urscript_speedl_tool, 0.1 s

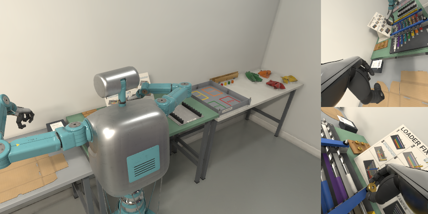R -170 891 1486, 0 100 0, -87 0 50, 25, tips 15 27 124, 24 65 126, 6 67 125. L -689 742 1015, -1 100 -1, -18 -1 -98, 16, tips 17 -25 106, 17 -69 108, 6 -43 74. Base. Camera 970, 3 50 86, 100 -5 0

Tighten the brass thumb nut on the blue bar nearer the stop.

speedl(in_tool([0.000, 0.004, -0.003, 0.00, 0.00, 0.51]), a=5) # right
rq_move(240) # right
set_thumb([0.015, 0.137, -0.051]) # right
set_index([-0.009, -0.072, -0.021]) # right
set_middle([-0.005, -0.066, -0.027]) # right
speedl(in_tool([0.000, 0.000, 0.000, 0.00, 0.00, 0.00]), a=5) # left
rq_move(213) # left
set_thumb([0.000, 0.000, 0.000]) # left
set_index([0.000, 0.000, 0.000]) # left
set_middle([0.000, 0.000, 0.000]) # left
set_base([0.000, 0.000, 0.00])
